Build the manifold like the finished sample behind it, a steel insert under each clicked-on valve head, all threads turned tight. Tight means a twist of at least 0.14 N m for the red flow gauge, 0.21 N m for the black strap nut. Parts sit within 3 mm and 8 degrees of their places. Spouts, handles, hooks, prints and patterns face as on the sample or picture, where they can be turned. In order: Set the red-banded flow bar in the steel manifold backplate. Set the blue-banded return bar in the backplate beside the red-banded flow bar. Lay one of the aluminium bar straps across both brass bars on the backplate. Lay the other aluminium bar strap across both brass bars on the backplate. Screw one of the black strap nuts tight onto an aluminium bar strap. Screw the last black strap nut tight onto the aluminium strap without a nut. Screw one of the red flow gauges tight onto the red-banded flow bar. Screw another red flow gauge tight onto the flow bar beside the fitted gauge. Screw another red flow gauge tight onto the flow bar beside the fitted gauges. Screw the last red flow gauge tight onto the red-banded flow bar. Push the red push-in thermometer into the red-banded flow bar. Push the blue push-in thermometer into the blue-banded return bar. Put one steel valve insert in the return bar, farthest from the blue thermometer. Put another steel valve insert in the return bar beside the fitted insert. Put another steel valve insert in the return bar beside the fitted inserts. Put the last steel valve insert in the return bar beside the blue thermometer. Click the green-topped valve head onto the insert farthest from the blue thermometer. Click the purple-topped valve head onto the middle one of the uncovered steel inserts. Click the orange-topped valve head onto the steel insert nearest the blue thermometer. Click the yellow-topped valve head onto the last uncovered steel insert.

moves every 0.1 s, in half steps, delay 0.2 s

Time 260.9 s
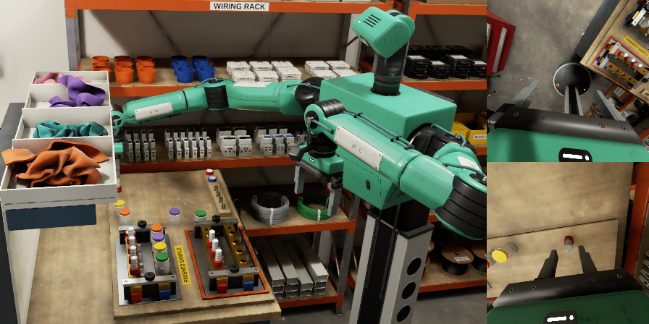C525 R399738711500600500475500597042e488663729 L551664542500600500444500583110e609621471

R502496500
hold
R502498498
hold
hold
R504496499
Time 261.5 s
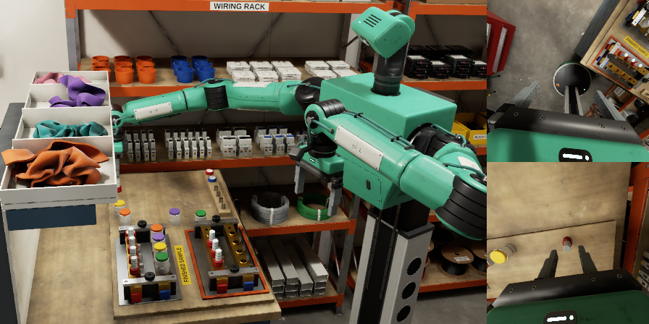C525 R398738711500600500475500597042e488663729 L551664542500600500444500583110e609621471

R505496497
hold
hold
hold
R508516501500496500500
R512538502500492500500
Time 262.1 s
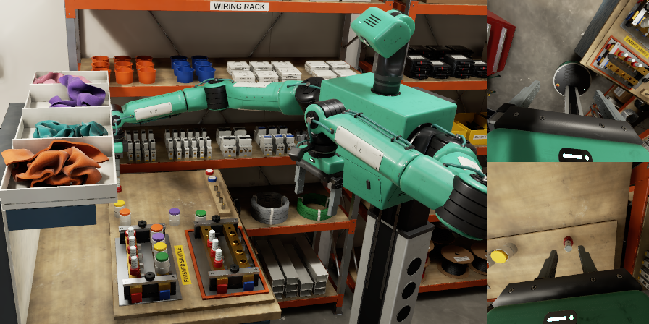C525 R399738710500600500475500597042e488663729 L551664542500600500444500583110e609621471

R510556500
R506562499
R504552499500498502500
R502532500
R504512501
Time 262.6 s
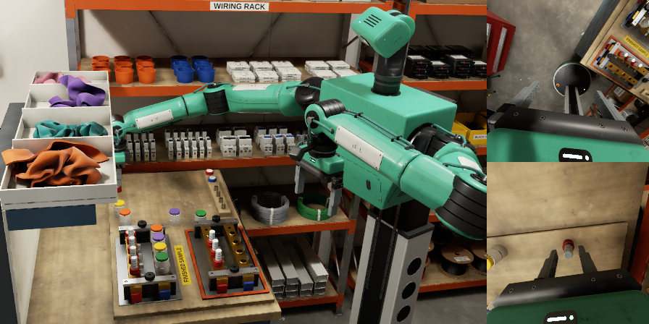C525 R400750711500600500471500596042e488669727 L551664542500600500444500583110e609621471

hold
hold
R502496500500500500460
R502498500500500500460
R502498498500500500465
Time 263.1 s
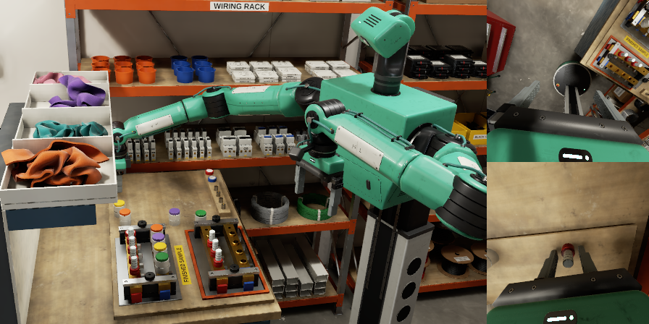C525 R400753711500600500471500596042e488670726 L551664542500600500444500583110e609621471

hold
hold
hold
R502478498
R502454498
R504424501
